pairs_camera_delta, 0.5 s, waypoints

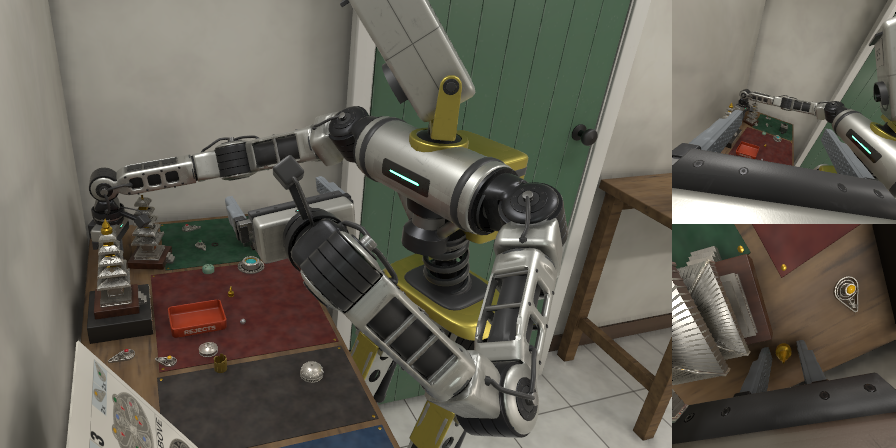R -521 98 1347, -6 89 46, 1 46 -89, 36. L -73 -35 727, -37 -39 84, 92 -23 30, 110. Base. Camera 750, 6 -89 -46

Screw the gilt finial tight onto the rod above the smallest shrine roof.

R: position x=+0 y=+1 z=+0 grip=-22 | base forward=+0 left=+0 turn_left=+0.0
